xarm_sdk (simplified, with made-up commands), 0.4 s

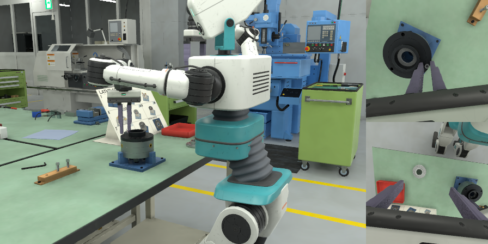R 325 -260 1172, 0 0 -100, 0 100 0, 128. L 481 50 932, 0 0 -100, 84 54 0, 19. Base. Camera -457 1191 1256, 49 -85 -20, -86 -50 0
right.set_servo_cartesian([325.2, -259.7, 1172.2, 180.0, 0.0, 180.0])
right.set_gripper_position(850)
left.set_servo_cartesian([480.9, 50.2, 931.7, 179.9, 0.0, 122.7])
left.set_gripper_position(124)
base.move(0.0, 0.0, 0.0)

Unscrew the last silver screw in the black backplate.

right.set_servo_cartesian([325.3, -259.6, 1172.2, 180.0, 0.0, 180.0])
left.set_servo_cartesian([480.8, 50.8, 931.7, 179.9, 0.0, 128.7])
left.set_gripper_position(0)
base.move(-0.1, 0.0, 0.0)
